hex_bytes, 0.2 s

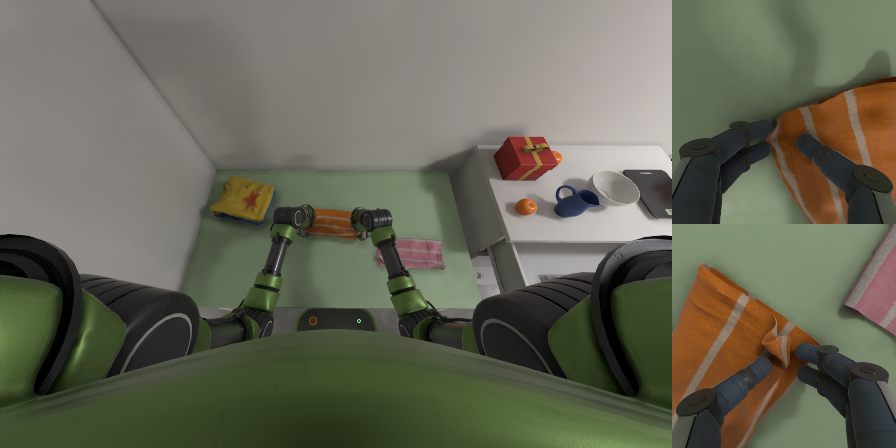R 97 877 387, 0 100 0, 54 0 -84, 22, tips 0 -20 146, 12 19 147, -12 19 147. L -120 877 399, 0 100 1, 51 0 86, 23, tips 0 20 145, 12 -19 146, -12 -19 147. Base. Head 0 64. Camera 1683, 0 90 43, 100 0 0

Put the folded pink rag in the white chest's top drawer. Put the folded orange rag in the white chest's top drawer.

7FD84E7FD800800800D288008008008008008008008008007FD7C57FD800800800D34800800800800800800800800800800800800800800
